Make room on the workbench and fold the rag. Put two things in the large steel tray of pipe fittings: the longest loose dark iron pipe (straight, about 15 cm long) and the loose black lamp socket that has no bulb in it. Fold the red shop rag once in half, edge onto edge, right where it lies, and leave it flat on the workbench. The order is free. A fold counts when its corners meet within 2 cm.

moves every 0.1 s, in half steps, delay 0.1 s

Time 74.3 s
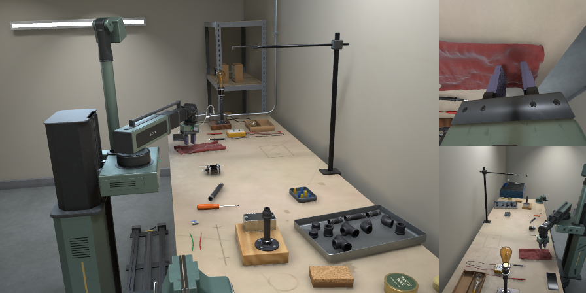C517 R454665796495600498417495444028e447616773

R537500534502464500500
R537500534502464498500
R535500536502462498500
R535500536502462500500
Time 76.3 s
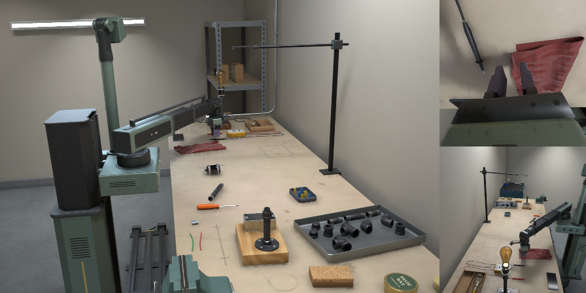C517 R490665832500600500530500404028e478616810

hold
R500502500
R500512500e500512498
R500526500e500526500
R500540500e500536500
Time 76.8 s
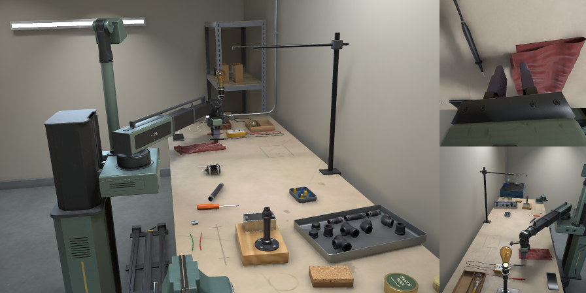C517 R490667832500600500529500404028e478617810

R500544500e500542500
R500536500e500536500
R500520500e500520500
hold
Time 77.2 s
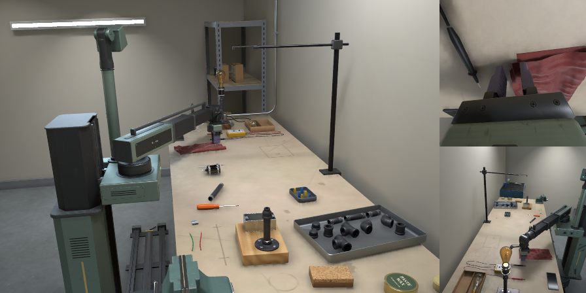C517 R490675832500600500529500404028e478626810

hold
hold
hold
R500500500500498500472
hold
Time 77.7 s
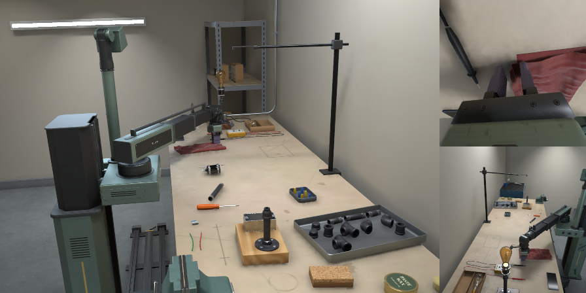C517 R490675832500600500529500404028e478627810

hold
hold
hold
hold
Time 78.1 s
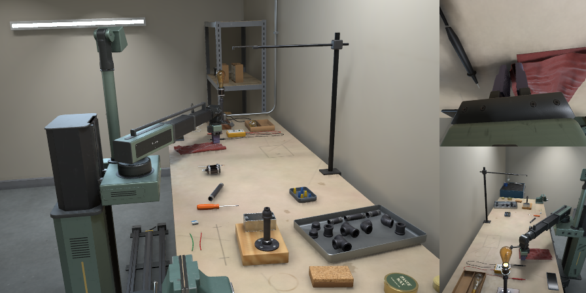C517 R490675832500600500530500405007e478627810

hold
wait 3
R500498500
R500490500e500490500
R500478500e500478500
